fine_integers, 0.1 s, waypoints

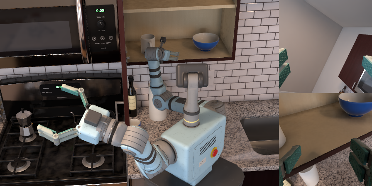R 459 -405 532, 28 -87 -41, -96 -27 -7, 85. L 29 620 887, 85 43 30, 28 -85 44, 120. Camera -732 1097 1435, 59 -63 -51, -74 -67 -3
45858,-40470,53173,17461,-13750,11916,8504,2860,62016,88685,16551,8480,25290,12000

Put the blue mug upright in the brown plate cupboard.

46150,-36785,49259,17958,-13713,12189,9700,2866,61997,88663,16552,8450,25294,12000
